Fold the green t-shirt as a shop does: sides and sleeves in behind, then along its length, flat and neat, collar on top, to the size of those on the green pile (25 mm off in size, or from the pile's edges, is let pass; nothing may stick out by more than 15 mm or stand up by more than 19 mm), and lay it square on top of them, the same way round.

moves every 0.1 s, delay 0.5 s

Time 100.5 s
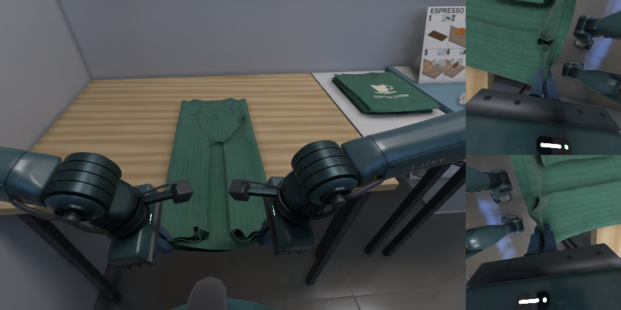C541 R514600304477597511492487599006e599530304 L470601303522597514508512401005e387523286 E495542

R498483521504500500500 L498483521504500501500
R498483521504500500500e498489499 L498483521504500501500
R498483521504500500500 L499483521504500500500
R498484521504500500500 L498484521504500500500
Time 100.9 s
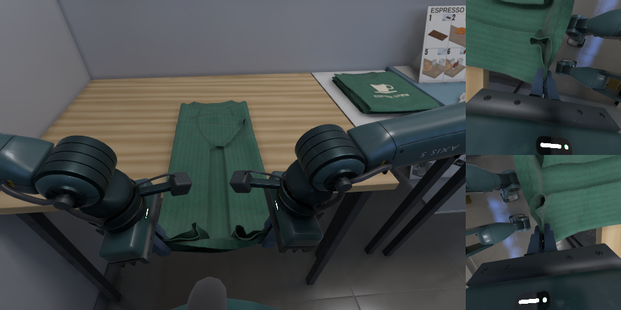C541 R514595303477597505492493599006e600528303 L470595302522597509508507401005e386521284 E495542

R499484521504500501500 L498484521504500500500
R499483521504500501500 L498483521504500500500e504491499
R498483521504500500500 L498483521504500501500
R498483521504500500500 L498483521504500501500
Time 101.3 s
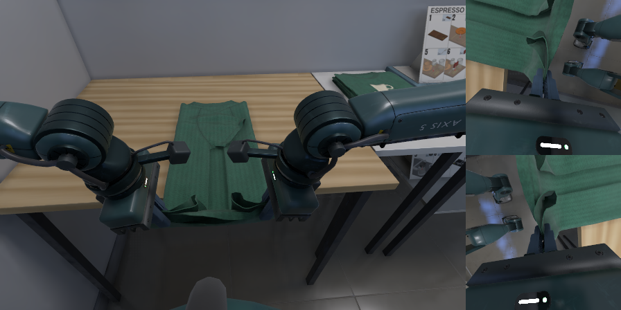C541 R513588313477597511492487599006e599524302 L469588311521597514508513401005e386518283 E495542

R498483521504500500500 L498483521504500500500
R498483521504500500500 L499483521504500500500
R498483521504500500500 L499483521504500500500
R499483521504500501500 L498484521504500501500
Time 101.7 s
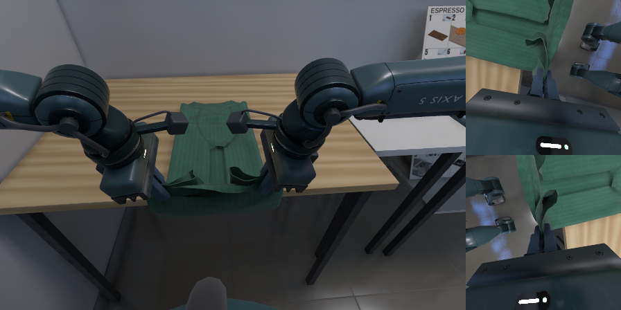C541 R513581322476596517492481598006e599521302 L468580320521596520508519402005e387515283 E495542

R499483520504500501500 L498483521504500501500
R498484519504501500500e496491500 L498484519504500500500
R498490512 L499490512503500500500
R499497504501500500500
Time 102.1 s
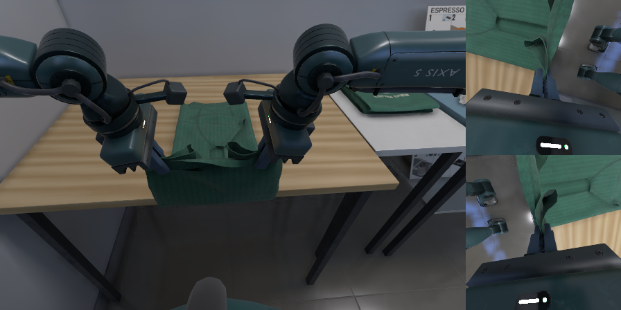C541 R512573331476595522492476597006e597518302 L468573329521594525508524403005e389512283 E495542

hold
R501500500
hold
hold
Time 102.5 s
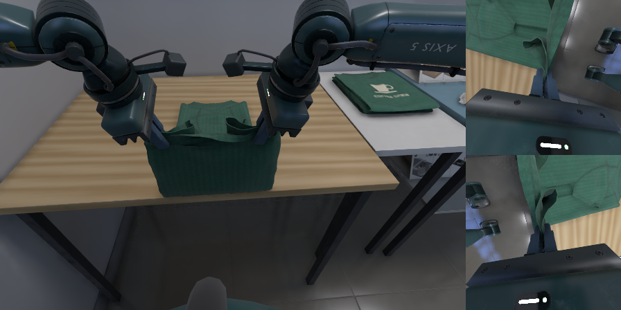C542 R511565341476593528493470595006e595515303 L467565339520593531508530405005e390511284 E495542

hold
hold
hold
hold
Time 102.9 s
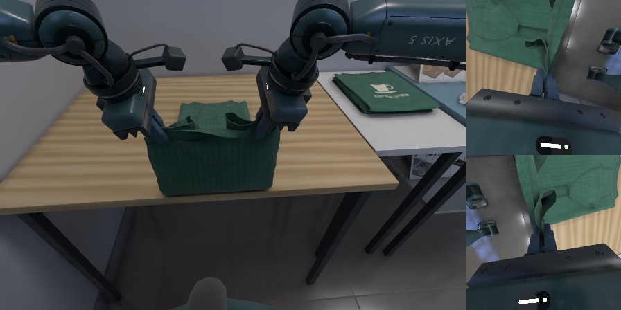C541 R511565341476593528493469595006e595515303 L467565339520593532507531405005e391510284 E495542

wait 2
R499490511501500500500 L499490511501500500500
R498480521502500500500 L498480522502500500500
R498476525503500500500 L498476525503500500500
R498476525503500500500 L498477525504500501500e510491504
R497476525504500501500 L498476525503500501500e511490504
R498476526 L497476525503500500500
R498476525503500500500 L498477525503500500500
R498476525504500500500 L498477525503500500500
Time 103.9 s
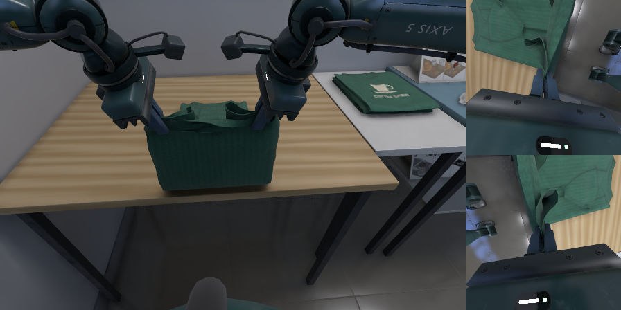C542 R511559347476592530493468594006e593513303 L466559345520592533508532406005e393509285 E495542

R498477525504500500500 L498477525504500500500
R498478525503500500500 L498478525504500500500
R498484525503500500500 L498485525503500501500
R498492526503500500500 L498492525503500501500
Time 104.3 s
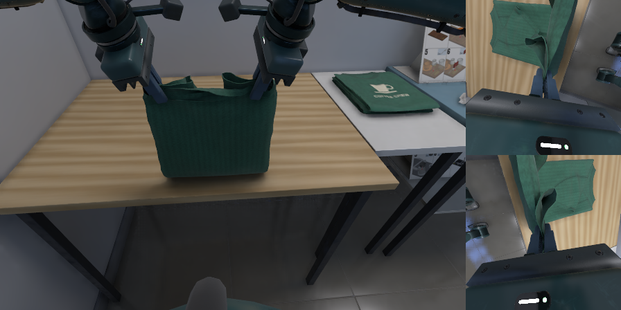C541 R510550357475591533493464593006e589511305 L465550355520591537507536407005e396506287 E495542

R498496526503500500500 L499495526
R498498526 L498497527503499500500
R498508527502500501500 L498508527
R498519529502500501500 L498519528502500500500
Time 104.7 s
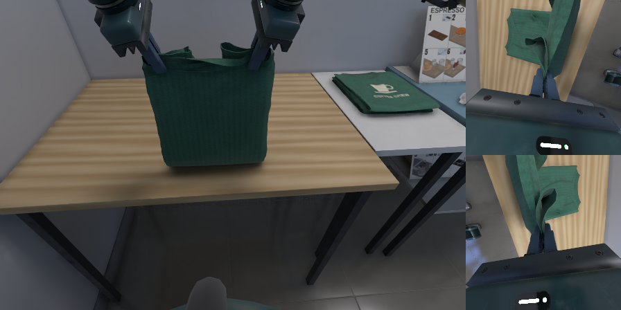C541 R509539369475589538493459591006e581508307 L465539367520589541507541409005e404504291 E495542

R499524530502500500500 L498524530502500500500
R498525529502500500500 L498524530502500500500
R498524529503500500500 L498524529503500500500
R498522527 L498522526
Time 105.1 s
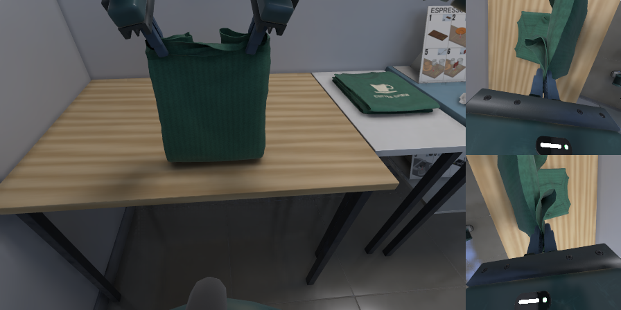C541 R508538381474588540493457590006e574510310 L464538379519588544507544410005e411507296 E495542

R498514516 L498514516
R499504505
L500499500
hold
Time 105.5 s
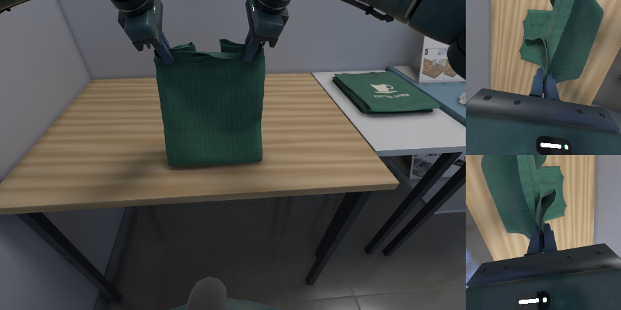C542 R508547392474587542493455589006e569515313 L463547390519587545507545411005e416512300 E495542

hold
hold
hold
hold
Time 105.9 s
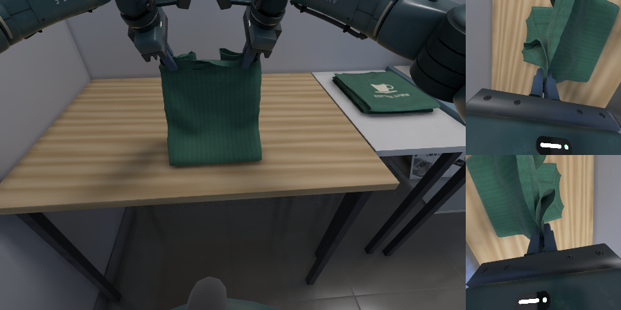C541 R507553400474586544493453588006e563519315 L463553397519586547507547412005e421517304 E495542

R500500499 L500499499
R500500498 B501500500
R500500498 L500499498 B503500500
R501500497 L501500497 B504500500
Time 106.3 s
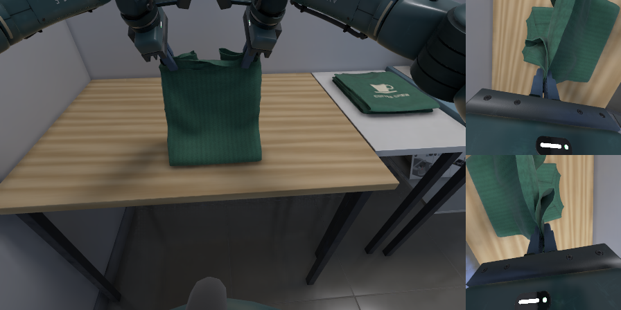C542 R507553400474586544493453588006e563519315 L463553397519586547507547412005e421517304 E495542

R501500496 L501501496 B504500500
R501500495 L500500494 B505500500
R500500494 L500499493 B506500500
R500500494 L500500494 B507500500
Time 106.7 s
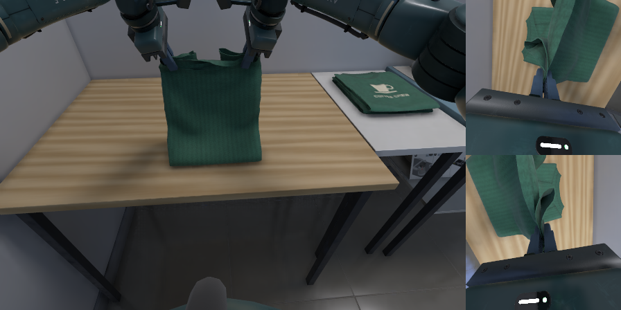C541 R507553399474586544493453588006e564519316 L463553397519586547507547412005e420517304 E495542

R501500493 L501500493 B508500500
R502500491 L501499491 B508500500
R501500490e509494497 L501500490e492494495 B509500500
R501499490 L501500490 B510500500
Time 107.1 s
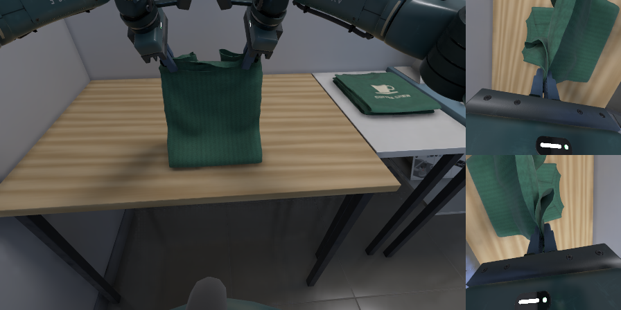C541 R507553397474586544493453588006e567519315 L463553394519586547507547412005e417516303 E495542

R500499490 L500500490 B511500500
R501501489 L501500489 B512500500
R501500488 L501500487 B512500500
R501500487 L501500487 B513500500
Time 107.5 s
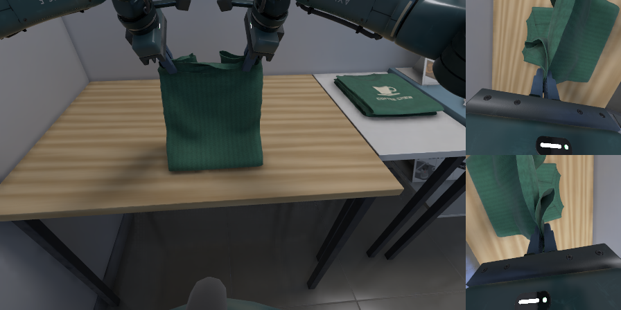C542 R508553394474586544493453588006e570518314 L463553391519586547507547412005e415515301 E495542

R502500487 L501500487 B513501500
R501500487 L501500486 B514501500
R501500486 L501500485 B514500500
R501499485 L501500485 B515500500
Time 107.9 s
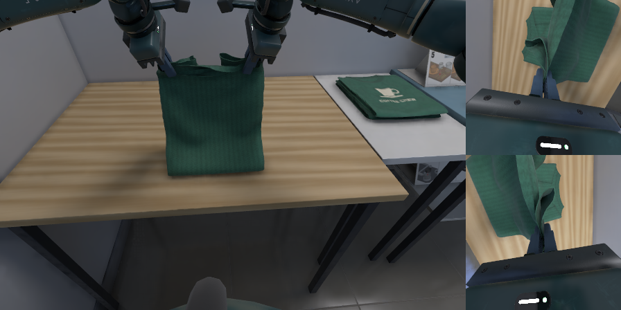C541 R508553389474586544493453588006e574516312 L464553387519586547507547412005e411513299 E495542

R502500485 L502500485 B515500500
R501500484 L501500484 B516500500
R502500484 L501500484 B516500500
R502500484 L501500484 B516500500
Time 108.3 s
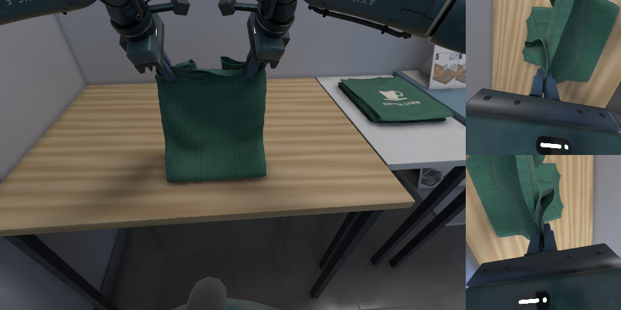C541 R508553383474586544493453588006e579515311 L464553380519586547507547412005e406511296 E495542

R501500484 L501500483 B517500500
R501499483 L501500483 B517500500
R502500483 L502500483e494494493 B517500499
R502500483 L502500483e494493492 B517500499
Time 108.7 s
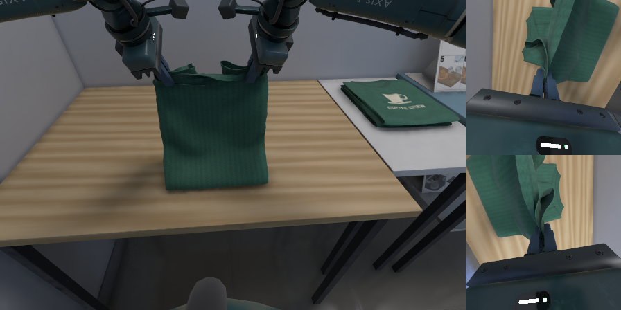C541 R509553376474586544493453588006e584514309 L465553373519586547507547412005e402510293 E495542

R502500483 L502500483 B517500500
R501500483 L501501483 B517500500
R501500483 L501500483 B517501500
R502499483 L502499483 B517501500
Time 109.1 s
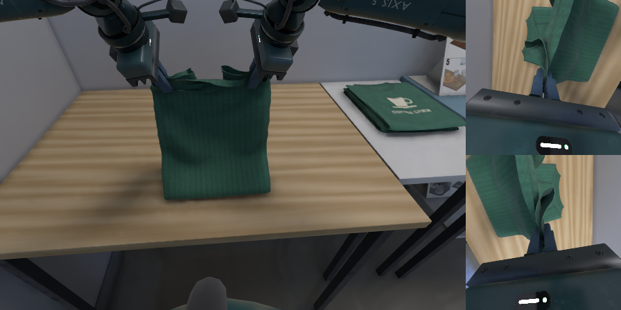C541 R510553369474586544493453588006e587513307 L465553367519586547507547412005e399509290 E495542

R501500483 L501500483 B517500500
R501500484 L501500483 B517500500
R502500484 L502500483 B517500500
R501500484e507495494 L502500484 B516500500
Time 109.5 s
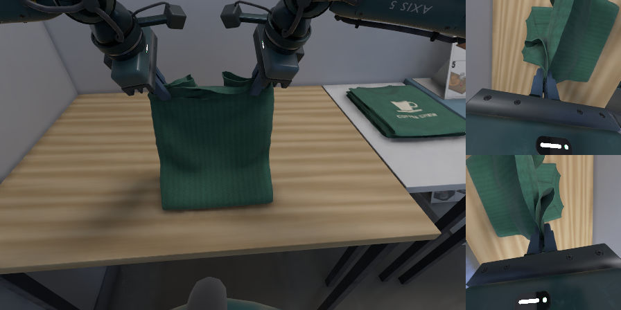C542 R510553361474586544493453588006e591513305 L466553358519586547507547412005e395507287 E495542

R501500484 L502500484 B515500500
R502500484 L501500484 B515500500
R502500485 L501500485 B515500500
R501500486 L501500486 B515500500
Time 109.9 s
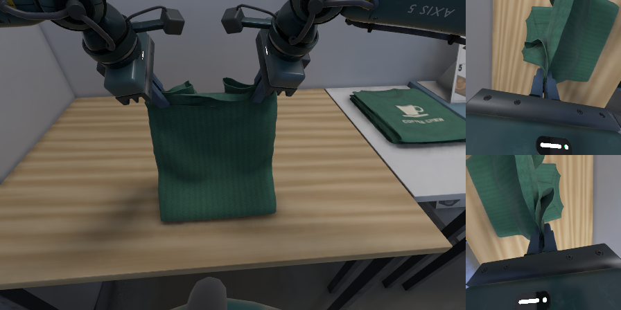C541 R511553354474586544493453588006e594512302 L466553352519586547507547412005e393506284 E495542

R501499486 L501499486 B514500500
R501499487 L501499487 B514500500
R501500487 L501500487 B513500500
R501501488 L501501488 B512500500
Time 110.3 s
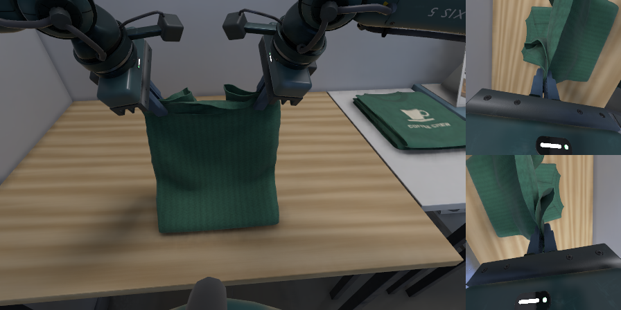C541 R511553347474586544493453588006e596511300 L467553345519586547507547412005e391506282 E495542

R501500488 L501500488e499495495 B511500500
R501499489 L501499489 B511501500
R501500490 L501500490 B511501500
R501500491 L501500491 B510500500
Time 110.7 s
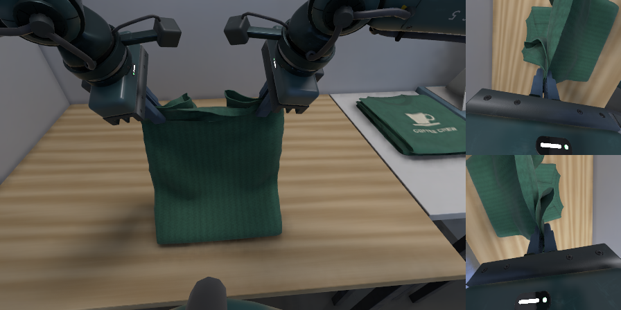C541 R512553341474586544493453588006e598510299 L467553338519586547507547412005e389505280 E495542

R501500492 L501500492 B508500500
R501499492 L501500492 B507500500
R500499492 L500500493 B507500500
R500500494 L500500494 B507500500
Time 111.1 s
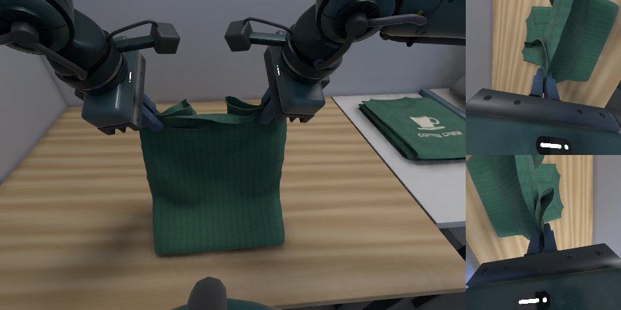C541 R512553336474586544493453588006e599510298 L468553333519586547507547412005e388504278 E495542

R501501495500499501500 L501500495 B506500500
R501500496 L501500495 B504500500
R501500496 L500500496 B503500500
R500500497 L500500497 B503500500
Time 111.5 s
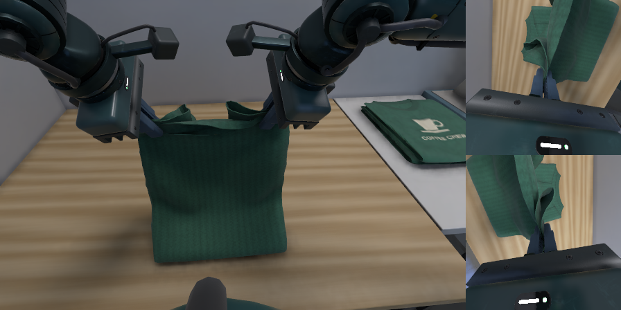C541 R513553332474586543493453588006e600510297 L468553329519586547507547412005e387503276 E495542

hold
R500500500 L500500499
hold
hold
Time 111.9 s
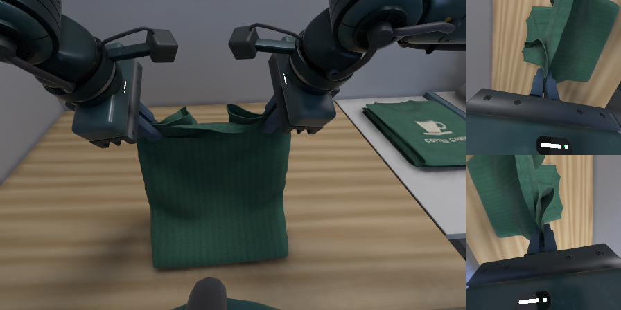C542 R513553330473586543492453588006e601510296 L468553327519586547507546412005e387503276 E495542

R500500500
hold
hold
hold
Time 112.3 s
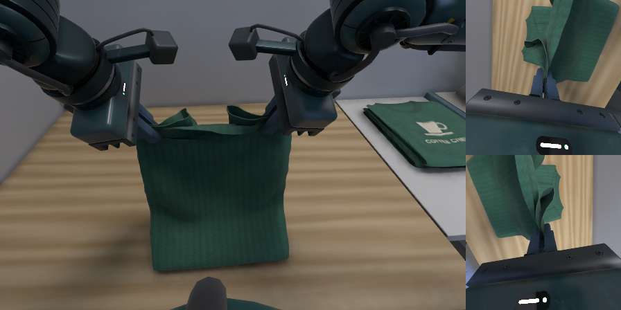C542 R513553329473586543492453588006e601510296 L468553326519586547507546412005e387503275 E495542

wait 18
R500510510498500500500 L500510510498500500500
R499521519496500500500 L499520520496500500500
R499526524496500499500 L499525525496500500500
R499525523496500499500 L499524525497500499500
R499524522496500500500 L499524523496500499500
R499524522496500500500 L499524523496500500500
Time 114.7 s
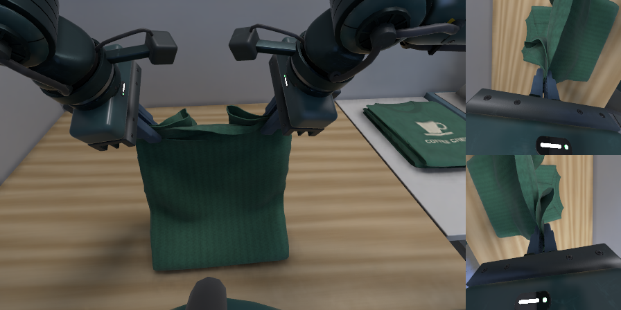C541 R513553330473586543492454588006e601511297 L468554327519586547507546412005e387504277 E495542

R500524523496500499500 L499524524496500500500
R500524522496501499500 L499524524496500500500
R499524522496501500500 L499523524496500500500e511510514
R499524522496500500500 L499523524496500499500e512509513
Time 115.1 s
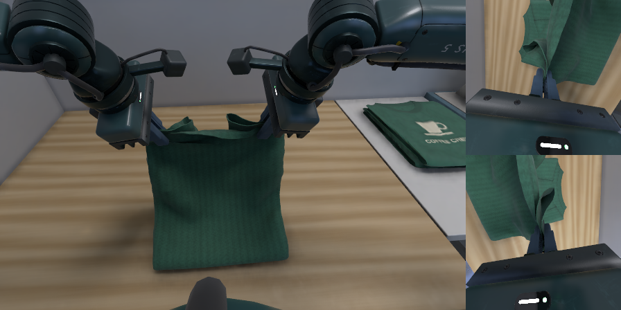C541 R512564339474589537492460591006e598517301 L468564337520589541507540409005e390510283 E495542

R499523523496500500500 L499523523496500499500e511513513
R499523522496500499500 L499523523496500500500
R499523522496500499500 L499522523496499500500
R499523522496500500500 L499522523496499499500
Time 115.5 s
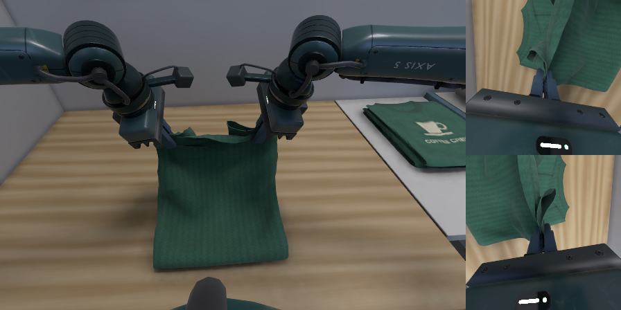C541 R512574348475592532492466594006e596521304 L468574346520592535507534406005e393514288 E495542

R499523523496500500500 L499522523496500499500
R499522523496500499500 L499523523496500500500
R499522522496500499500 L499523524496500500500
R499522521496500500500 L499522523496500499500
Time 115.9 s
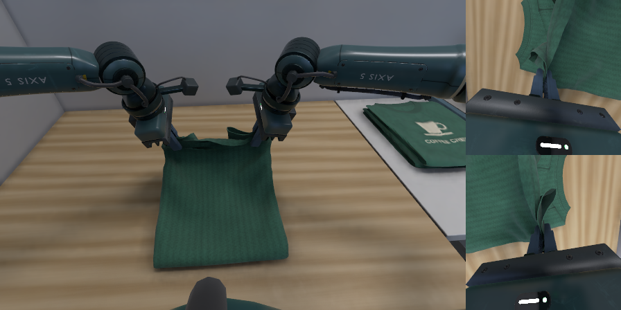C541 R512585359476594525492473596006e589528310 L467586358520594528507527404005e400522296 E495542

R498519519496500500500 L498518519497500499500
R498514516 L498514516498500500500
R499511514498500500500 L499512515498500500500
R499511512498500500500 L499511514498500500500
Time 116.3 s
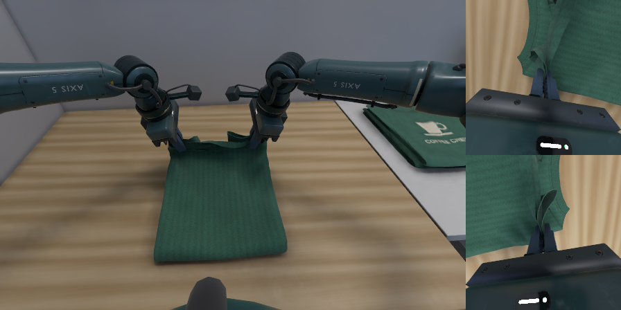C541 R511594368476595519492479597006e583533313 L467595367520595523508521403005e406528300 E495542

R499507508 L499507508
R500503503
hold
L500500501
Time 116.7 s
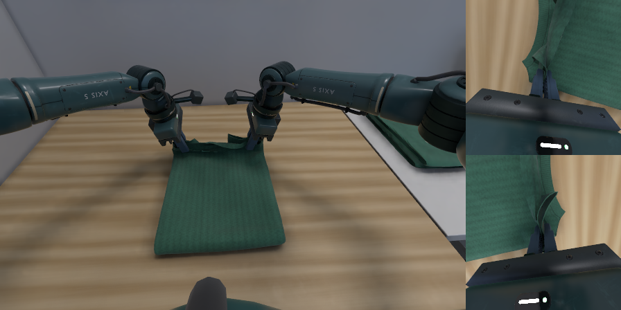C542 R511602377476596514492484598006e575539315 L466603375521596518508516402005e414535304 E495542

hold
L500500500
hold
hold
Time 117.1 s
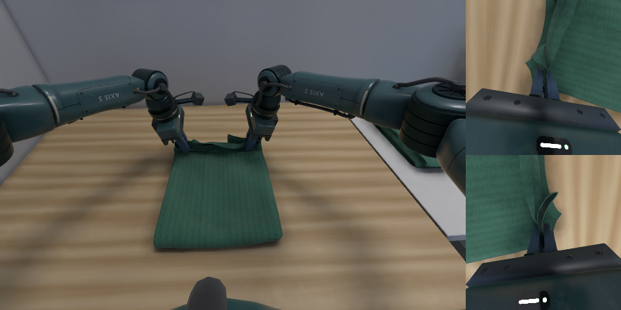C541 R511606380476596512492486599006e570541316 L466606379522596516508514401005e419538306 E495542

R500499500
L499500501
hold
R500500501
hold
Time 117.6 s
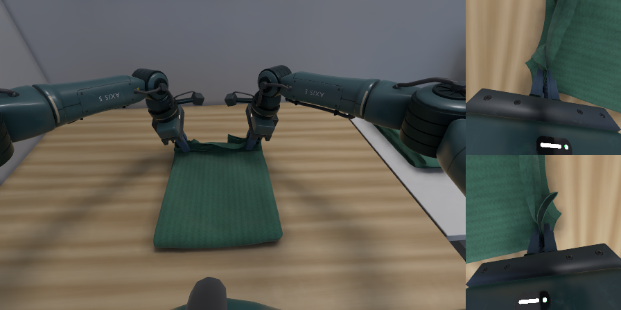C541 R511606380476596512492486599006e570541316 L466606379521596516508514401005e419538306 E495542

hold
hold
R500501500500500499510 L500501501500500500510
R500502501 L500502501501500500511
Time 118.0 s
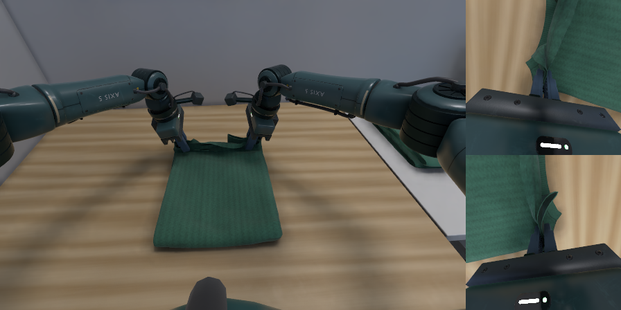C541 R511605380476596512492486599006e570541316 L466606379521596516508514401005e419538306 E495542

R499502502501500500500 L501502501
R499502501502500500508 L500502501501500501509
R500502501 L500502502501500501500
R500502502501500500500 L500502503502500500500
R499502507503500501500 L500501506503500500500
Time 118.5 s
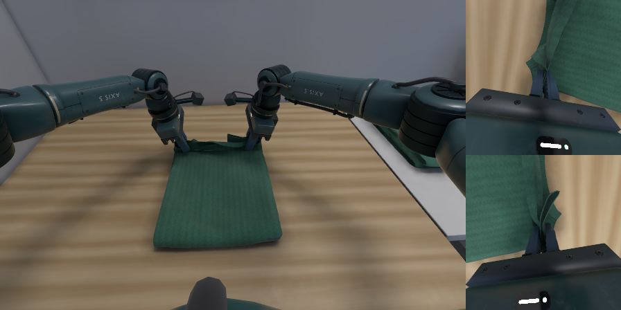C541 R511606381477597512492486599016e569541317 L466606380521596516508515401015e419539306 E495542

R499500511505500501500 L499500511505500500500
R499499513506500500500 L499500514506500501500
R499500514506500500503 L499500514506500501503
R499500514506500501500 L500499513505500500500
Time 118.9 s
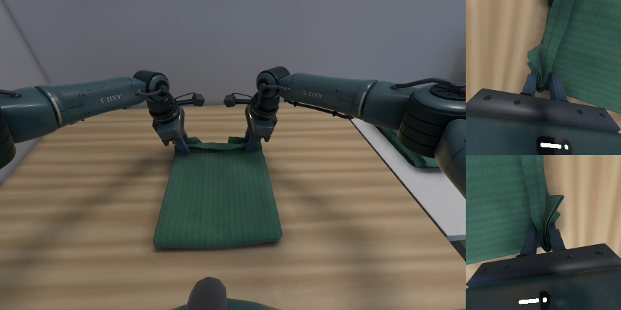C541 R510607382477596514492484598024e570542317 L466607381521596518508517402024e419539306 E495542

R499500513506500501504 L499499514506500500500
R498499513506500500500 L499500514506500501500
R499498512505500500503 L498499512505500501504
R501491505 L498491504503500500500
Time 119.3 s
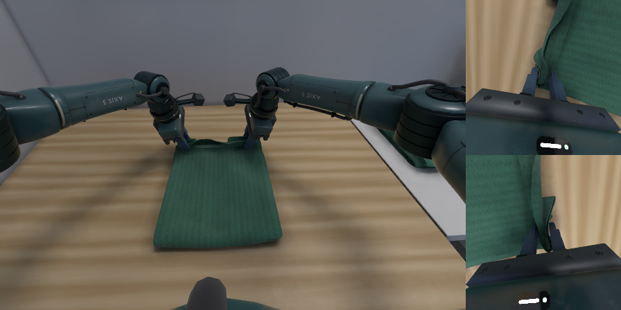C541 R510607386476595521492477597024e569542317 L466607385520595525508524403024e420539306 E495542

R503483497501500500503 L498482496502500500503
R504478493e514483498 L497477492
R504478492 L497478491500500500503
R504478493 L497479492
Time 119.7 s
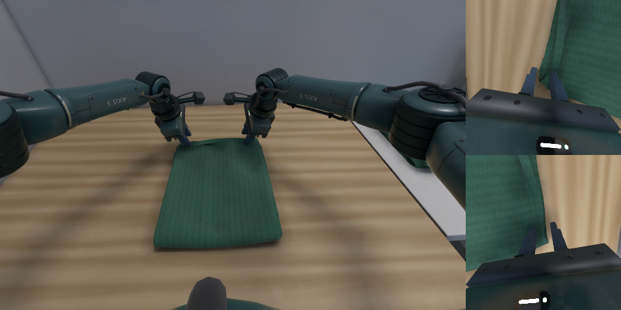C541 R510606393476592530492467594031e567543317 L465607392519592533508532406031e423541307 E495542

R503478492500500501506 L498478492499500500503
R504479492 L498478491e491484495
R504480493 L498480492e492485495
R502488496 L498488496e496490497
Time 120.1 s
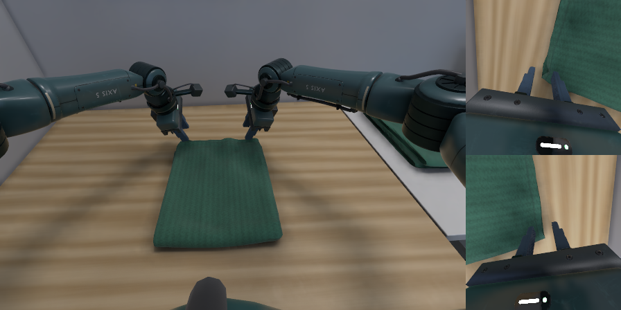C541 R511599391476592531492466594034e570539317 L464599390519592535507534406037e418536306 E495542

Le499498499
R500500500 L501500500
hold
hold
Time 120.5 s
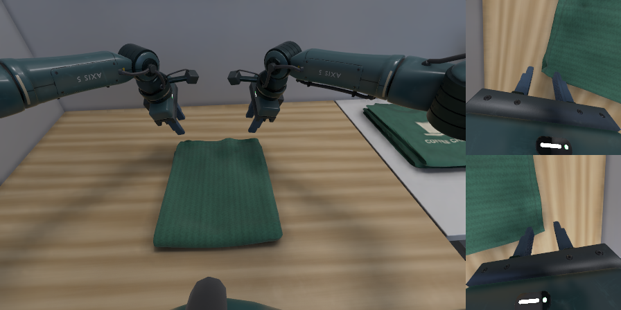C541 R513590387475592531492466594040e575533315 L463590386519592535508534406040e414530304 E495542

hold
hold
hold
hold
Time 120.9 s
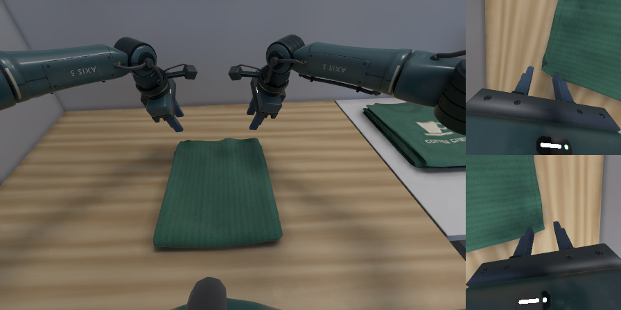C542 R513587387475592531492466594040e577531315 L463588385519592534508534406040e412528303 E495542

B497500500
B489500500
B476500500
B464500501
B454499501
B446499501
L500500499 B440499501
B437500501
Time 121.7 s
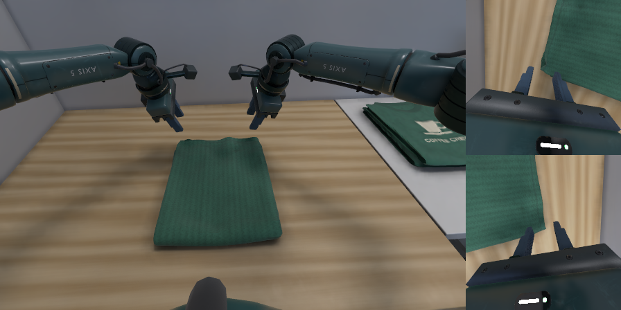C542 R513588386475592531492467594040e577531312 L463588385519592534508533406040e413528301 E495542

B437500501
B439499501
B444499501
B451499501
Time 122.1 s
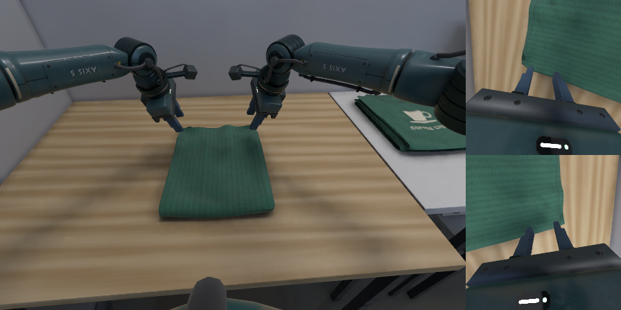C542 R513588386475592531492466594040e577531314 L463588385519592534508533406040e413528303 E495542

B460500500
L500501501 B471500500
B483500500
hold
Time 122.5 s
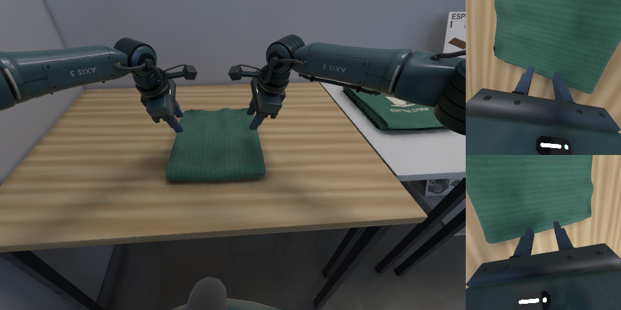C541 R513587387475592531492466594040e577531312 L463588385519592534508534406040e413528300 E495542

hold
R499505498496500499506 L499505498496500500507 B500500500
R499508494493500499512 L499508494493500500513
R499510492492500499500 L499509493492500500500
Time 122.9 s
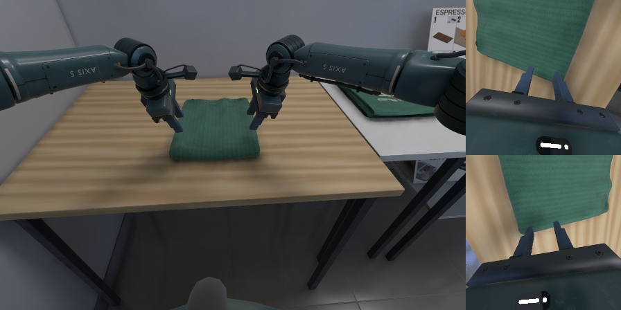C541 R513587387475592531492466594040e577531315 L463587385519592535508534406040e412528304 E495542

R499511492491500498510 L499510494491500500507
R499511493491501498500 L499511494491500500500
R498509493491501498506 L499510493491500500506
R499509492491500498500 L499509493491500500500
